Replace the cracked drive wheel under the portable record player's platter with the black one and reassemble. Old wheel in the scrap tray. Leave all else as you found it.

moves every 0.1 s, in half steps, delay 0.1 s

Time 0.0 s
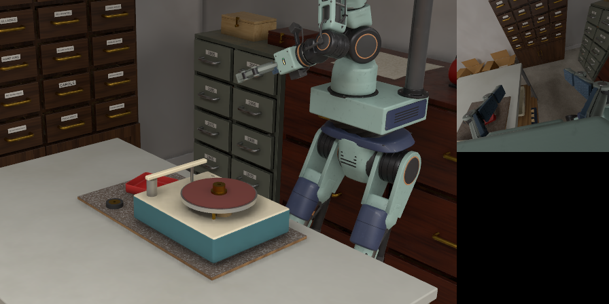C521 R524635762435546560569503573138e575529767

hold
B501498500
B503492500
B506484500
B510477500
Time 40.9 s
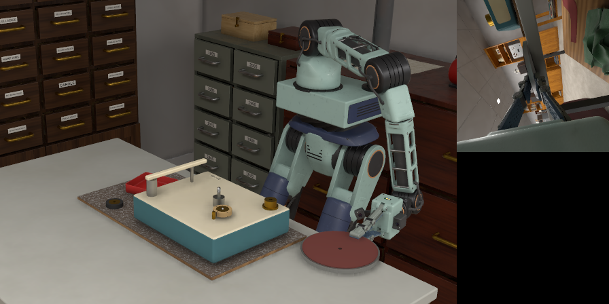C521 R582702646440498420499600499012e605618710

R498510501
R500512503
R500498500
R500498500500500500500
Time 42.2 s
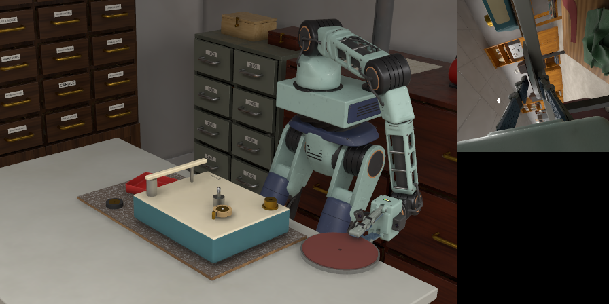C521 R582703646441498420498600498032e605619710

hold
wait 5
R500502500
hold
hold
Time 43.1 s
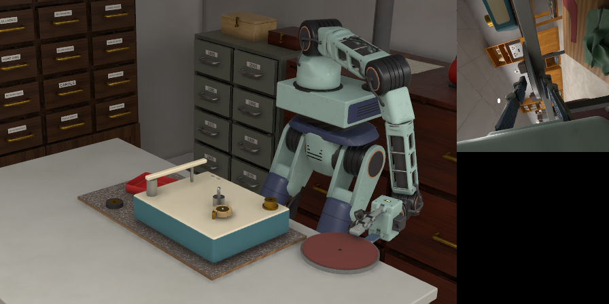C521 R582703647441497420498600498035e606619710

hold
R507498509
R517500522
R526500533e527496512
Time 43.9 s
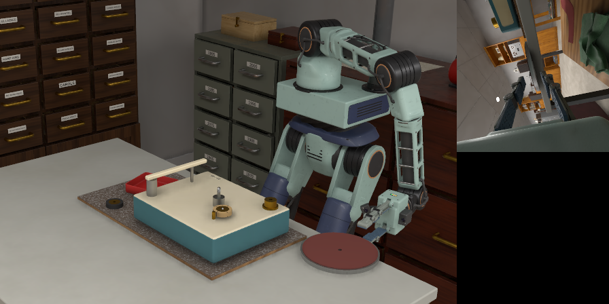C521 R589701656443500418496600502054e613613713

R498426497527484512500
R487416490528484514500
R484416489530482512500
R477416487530482512500
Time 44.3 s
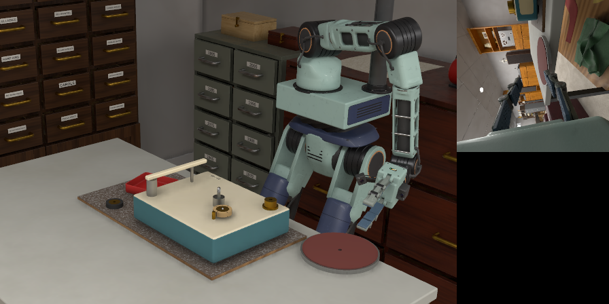C521 R588687656451511413488597519058e610593715

R468418484528482514500
R457426483528482514500
R445434482530482512500
R434444483530482512500
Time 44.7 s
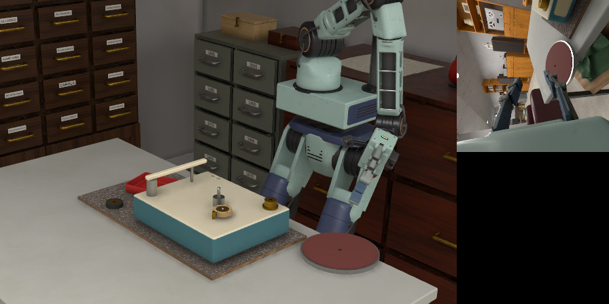C521 R581670653462527412476589538058e598565723

R427456483530482512500
R421470483530482512500
R419482484530482512500e442450540
R418490482530482512500e450462531
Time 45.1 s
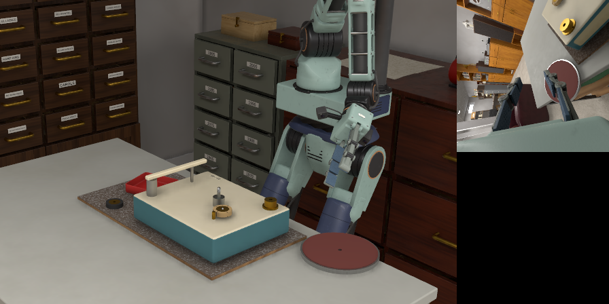C521 R565661650470544415462576553058e582546736

R417494484530482512500e451474528
R416496486530482512500e441482525
R418494485530482512500e427488523
R417496484530482512500e429496517
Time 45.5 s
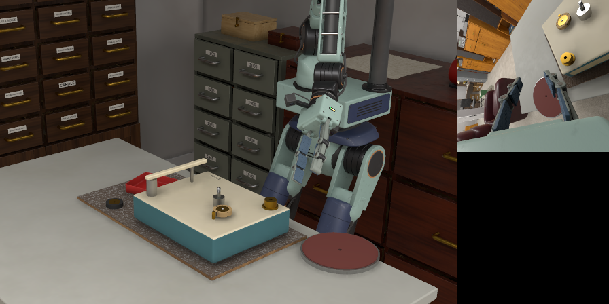C521 R545659647477562425446555563058e566539744

R415496482530482512500e448502508
R417496484530482512500e466508496
R419498484530482512500
R419500484530482512500
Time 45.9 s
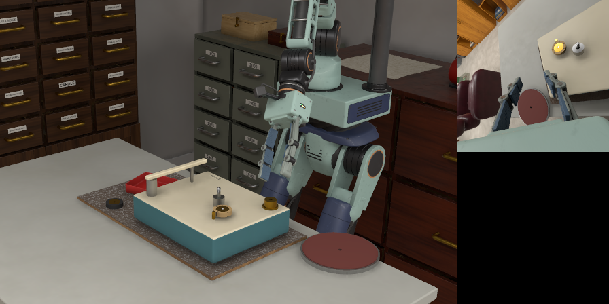C521 R528658644480574436434538565058e558540744

R419500484530482512500e508528461
R421500483530482512500e518536451
R425502482528482514500e513544445
R437518488527484512500e508548445
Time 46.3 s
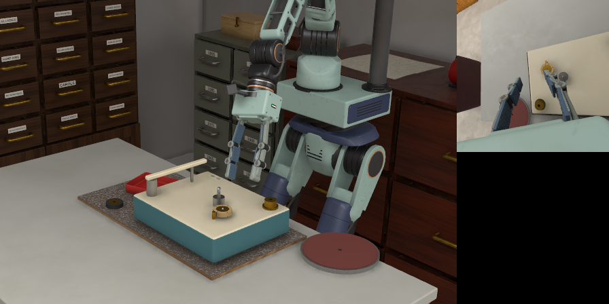C521 R508657640480587454421514560058e559549734

R458534492523486510500e508550448
R481538495513492507500e513540462
R495532496505498504500e516526475
R498520501e515514486
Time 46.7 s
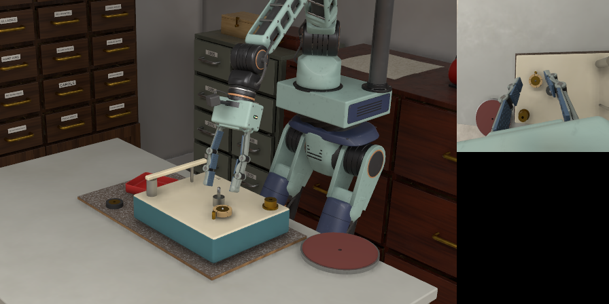C521 R501664639479591466416501554058e560557725

R500510500500500503500
hold
R500500500
hold
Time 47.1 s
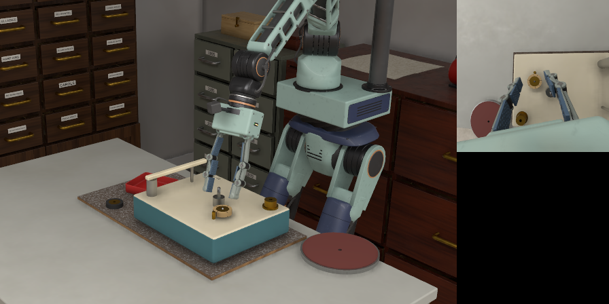C521 R501666639478591466416500554058e562558724

hold
R501512502
R502524503e504510492
R502534503e509516485
R502534503e511520484
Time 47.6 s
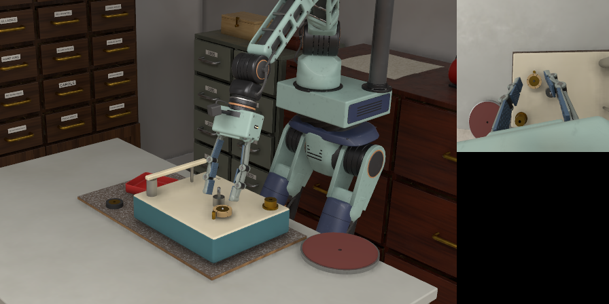C521 R501669639478591466416500554058e563560722

R500530503e507518487
R500524500e504514489
R503514500e502508493
R500504500
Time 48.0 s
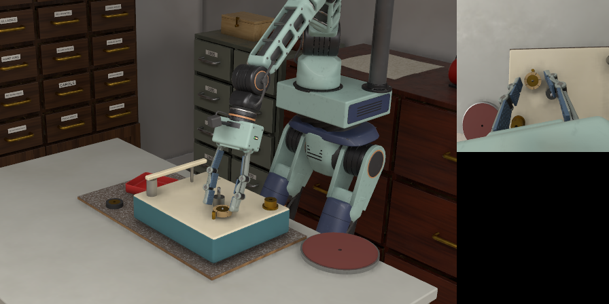C521 R501675639478591466416500554058e564563720

hold
R500500500500500500470
R500500500
hold
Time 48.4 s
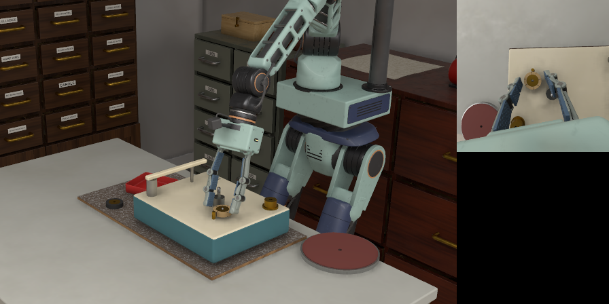C521 R501675640478591466416500554057e564563720

hold
hold
hold
hold
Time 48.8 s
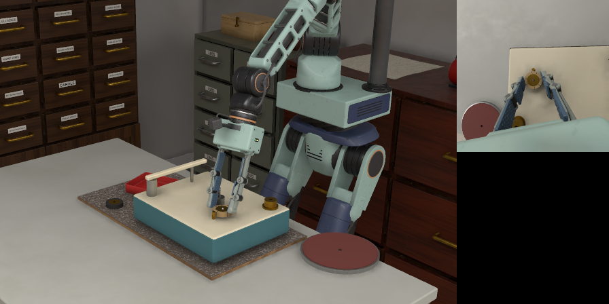C521 R501675639478591466416500554042e564563720

hold
R498488501
R497476500
R497466500
R497462502e515488506
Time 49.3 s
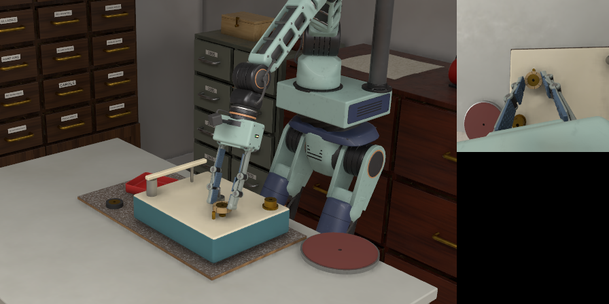C521 R501671639478591466416500554042e565561721

R498454504500502500500e523486507
R495446509500506500500
R479454532500508500500
R464470555502508499500
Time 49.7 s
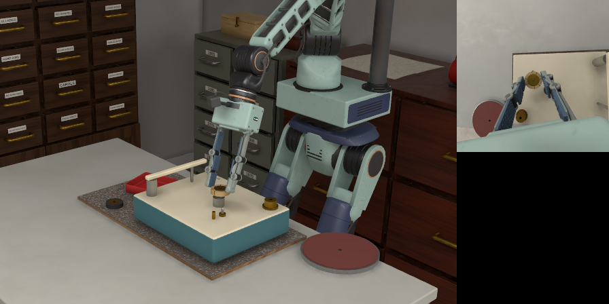C521 R499661643476591466418500557042e568557724

R451486574500510500500
R444496584500510500500
R442500585500510500500
R439500588502512499500
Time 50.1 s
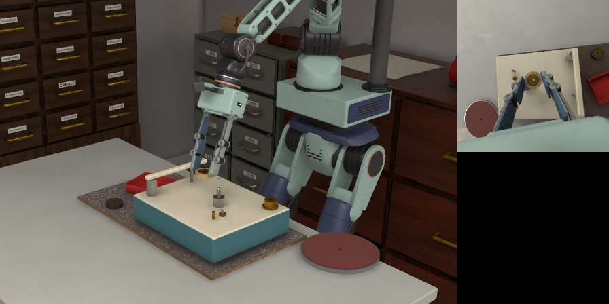C521 R488659660474591467422501563042e563550731

R442500588503512500500
R443500587501512502500
R440500586500512500500
R439500590502510499500
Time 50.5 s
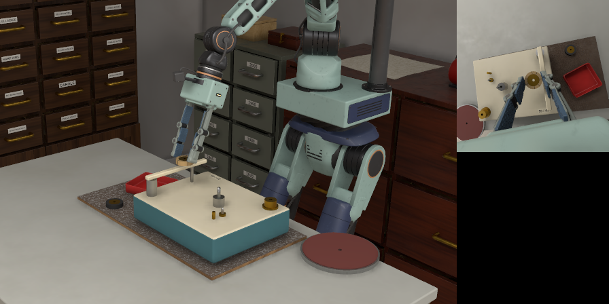C521 R476659680472591470428501570042e557545738

R439498588503510500500
R442500588501512502500
R442506588500512500500
R444518584500512500500
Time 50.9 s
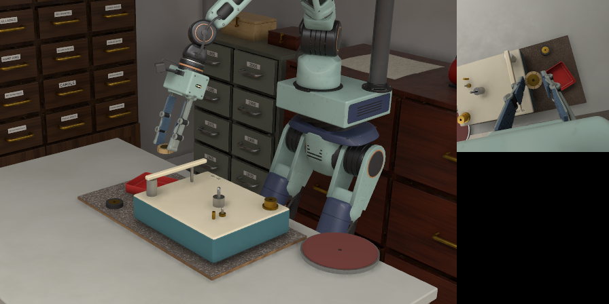C521 R463659699469591473434501575042e549542745

R451542574500512500500
R463566554500512500500
R479584532501510502500
R492588516501510502500
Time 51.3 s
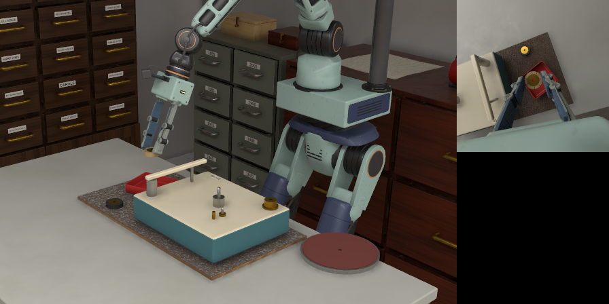C521 R455670711468591475440501580042e541544746

R498566504
R500540500500502500500
R500520500
R502508499
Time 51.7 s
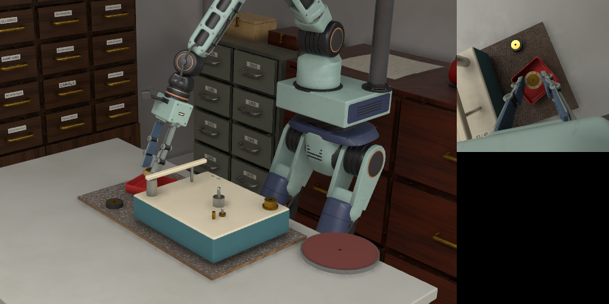C521 R455683712466591477443500582042e531550745

hold
hold
hold
R499512498
R499526498
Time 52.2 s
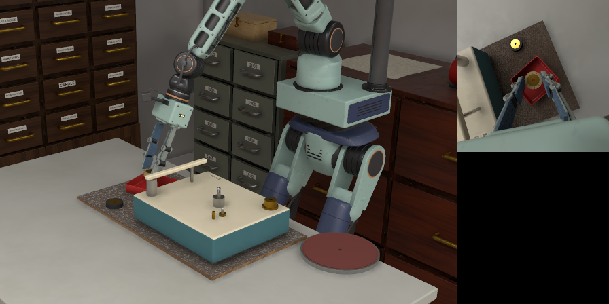C521 R455683712466591477443500582042e531551745

R499540498
R500540500
R500532500
R500518500
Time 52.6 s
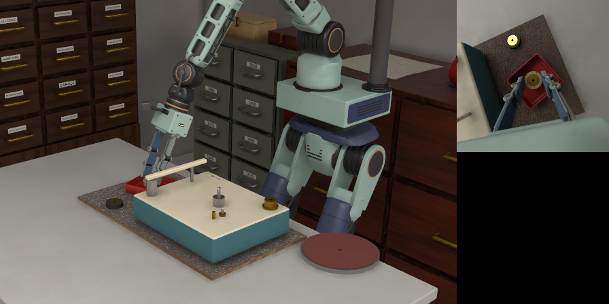C521 R455692712466591477443500582042e523555747

R500510500
hold
hold
hold
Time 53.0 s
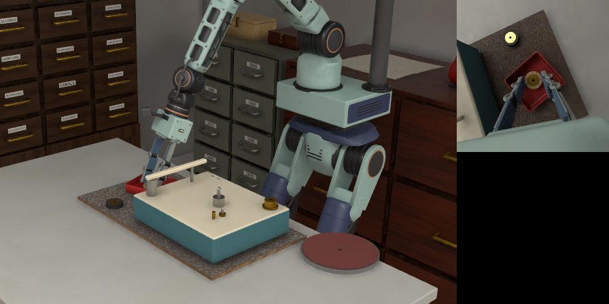C521 R455693712466591477443500582042e521556748

R500498500499500498510
R500498500499500498509
R500500500500500500500
hold
hold
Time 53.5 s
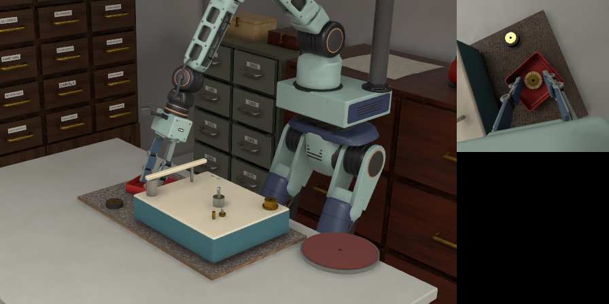C521 R455693712467591476443500582052e521556748

hold
R500488500
R500472500500500500507
R500454500e538478491
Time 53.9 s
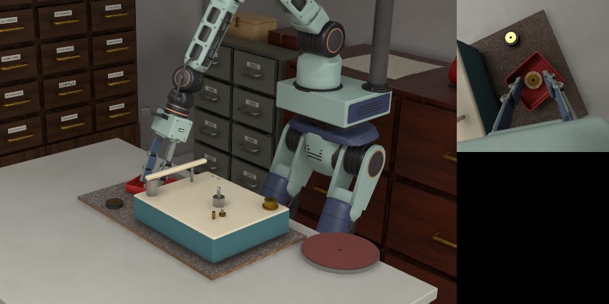C521 R455692711467591476443500582051e524554747

R498446497
R486448485501498502500
R473458465500498503500
R456478446498498501500
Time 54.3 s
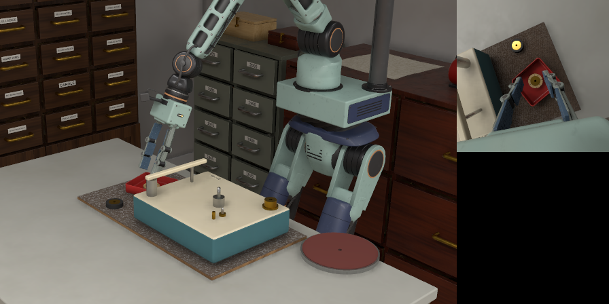C521 R453680709466591476442500582059e532552743

R442494431498496501500
R436500423498496504500
R438502426
R452512441497498502500
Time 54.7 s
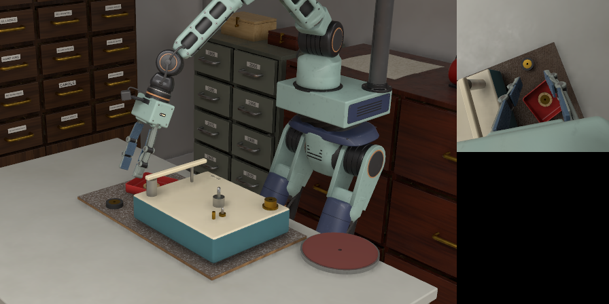C521 R440678695466590475440500580059e530564732

R465526458
R481530479497498502500
R492528493
R498518501
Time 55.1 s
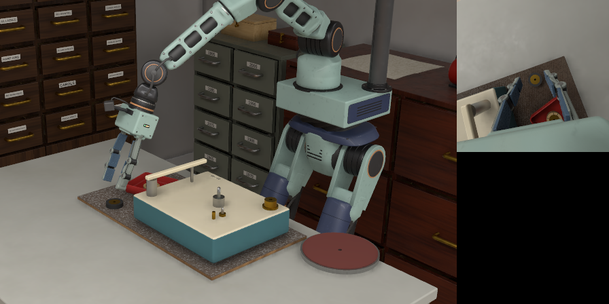C521 R434684687465590473439500579059e526571730

R500510500
hold
hold
hold
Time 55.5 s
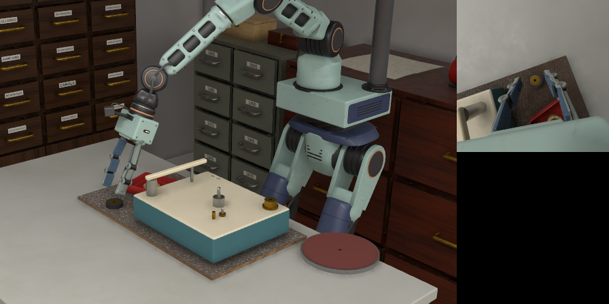C521 R433686687465590473439500579059e525572730

R500510500
R498522501
R498532501
R499532498
R502528499
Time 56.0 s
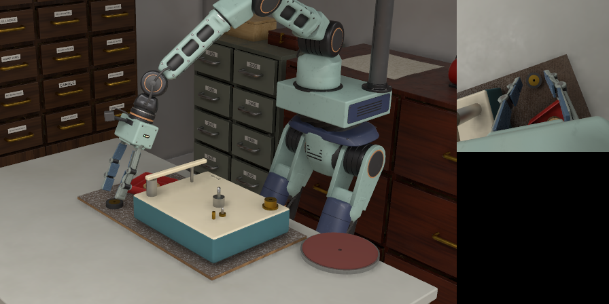C521 R433691687465590473439500579059e523575729

R500522500
R498512501
hold
hold
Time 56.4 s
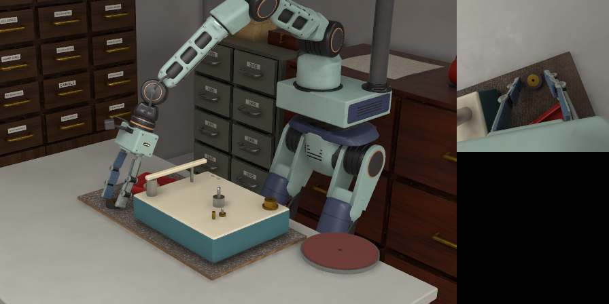C521 R433694687465590473439500579059e522576729

R501500502500500500469
hold
R500500500
hold
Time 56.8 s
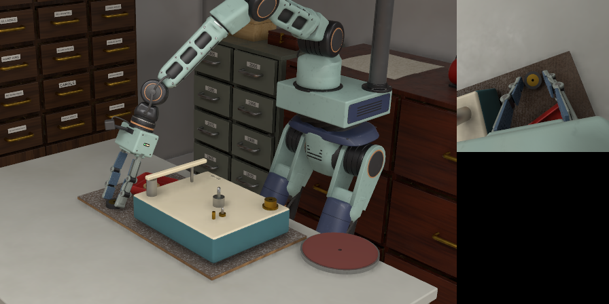C521 R433694687465590473439500579043e522576729

hold
hold
hold
hold
R500486500
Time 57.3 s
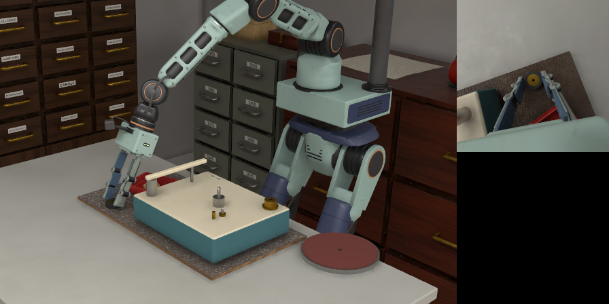C521 R433694687465590473439500579042e522576729

R500470500
R500448500500498500500
R500430497500496500500
R505410496500492500500
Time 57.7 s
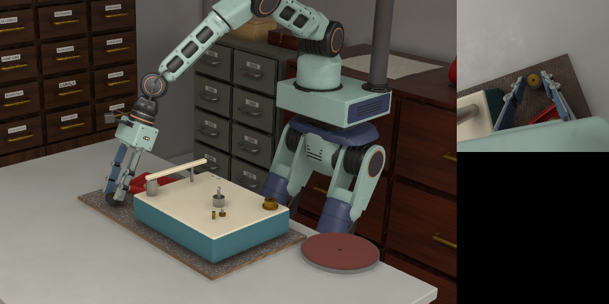C521 R433686687465590472438500579042e525571730

R509398493500490500500
R528400481502490499500e539448515
R548414468502490499500
R567442453501490502500
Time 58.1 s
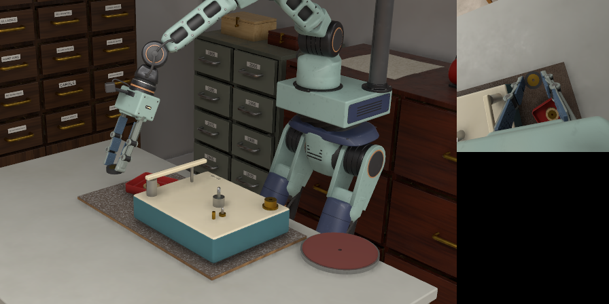C521 R436668685467590470434500575042e531562733

R583464444500490500500
R592486439500490500500
R590496440502490499500
R594500438500490500500
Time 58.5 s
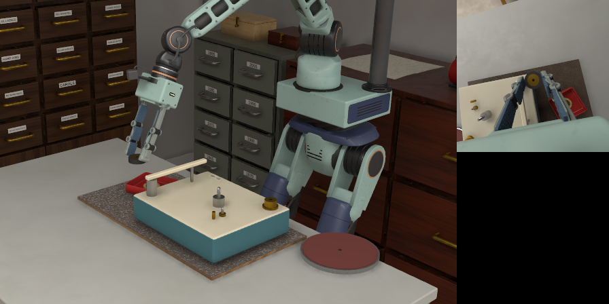C521 R453659674469589468428500570042e544555732

R592502439500490500500
R592500439500490500500
R590500440502490499500
R590500440500490497500
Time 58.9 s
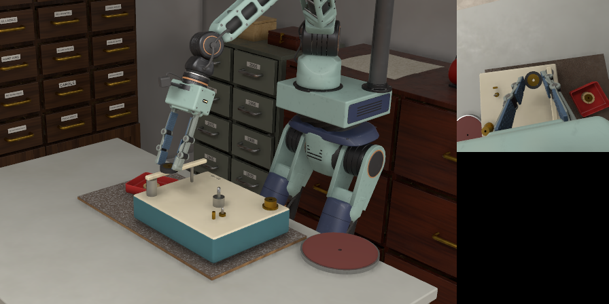C521 R473659660471589466423500564042e556554729

R592502439499490498500
R590502440500490500500
R584508442500490500500
R561528458500492500500
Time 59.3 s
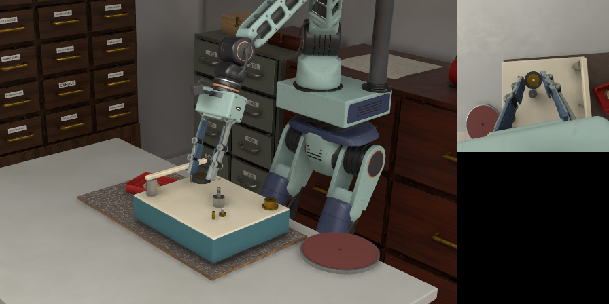C521 R494659645474590464418500558042e569557725

R539552475499494498500
R517552489497496500500
R505540496
R500520500
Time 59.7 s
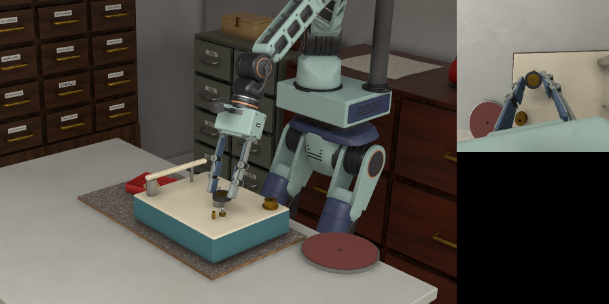C521 R501667640476590463416500555042e569560722

R500510500
hold
hold
hold
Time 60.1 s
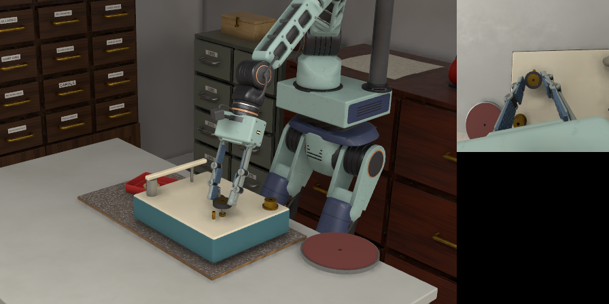C521 R502670640476589462416500554042e569561721

R498502501
R498506501
R500512500e493504498
R500514500e493504498
R501516502e495506496
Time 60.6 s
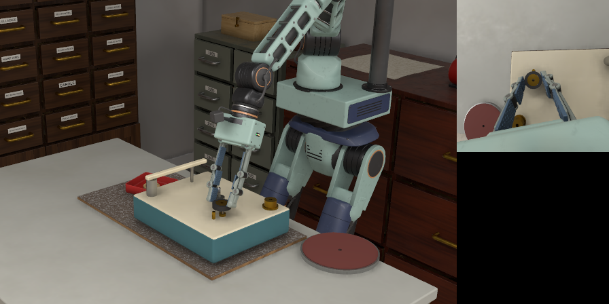C521 R501672640476589462416500554042e568562721

R501518502e496508495
R501524502e495510494
R501528502e495512491
R501530502504500499500e497512492
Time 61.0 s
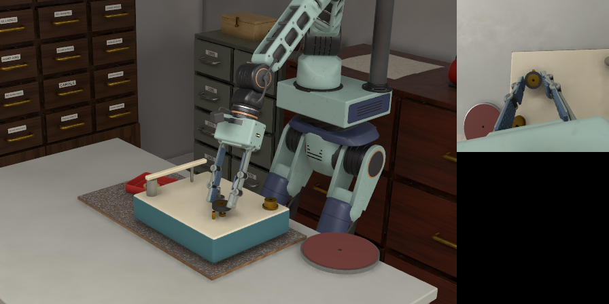C521 R501672640475589461416501554042e567562721

hold
hold
hold
R502520503
R502510503
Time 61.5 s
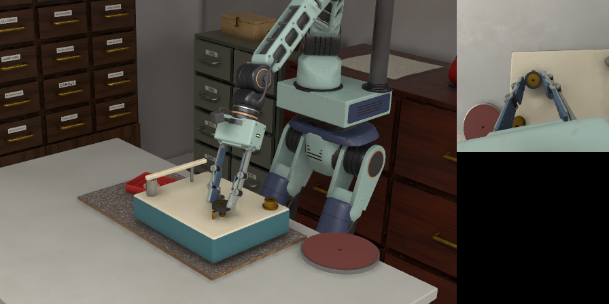C521 R501672640475589461416500554042e567562721

R502502503
R501494502
R500492500
R502492499
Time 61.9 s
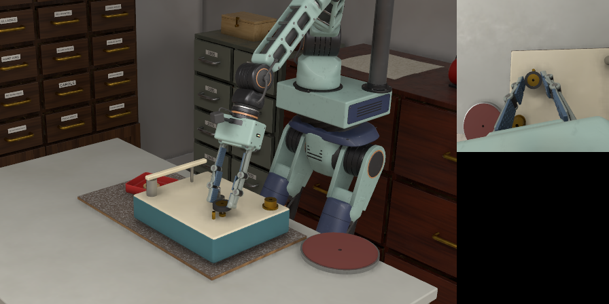C521 R501672640476590463416500555042e568562721

hold
hold
hold
R500506500
R500510500
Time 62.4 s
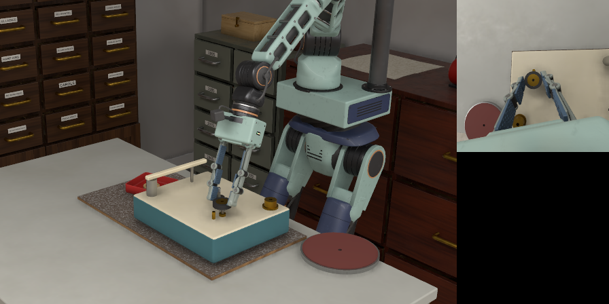C521 R501671640476590463416500554042e568561721

R500514500
R500518500
R500520500
R500516500
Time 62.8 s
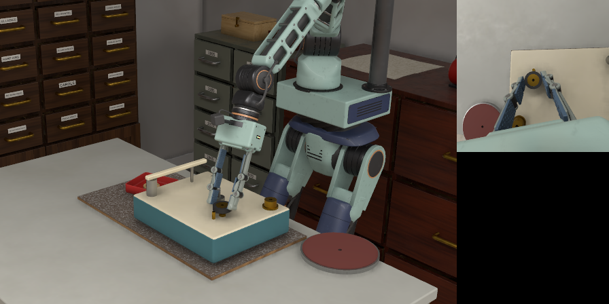C521 R502675640476590463416500554042e567563720

hold
hold
R500504500500500500513
hold
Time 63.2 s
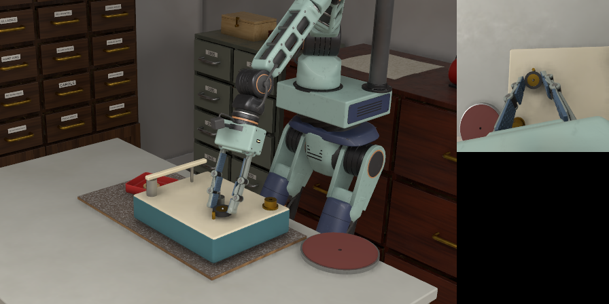C521 R502675639476590463416500554042e567563720

hold
hold
hold
hold
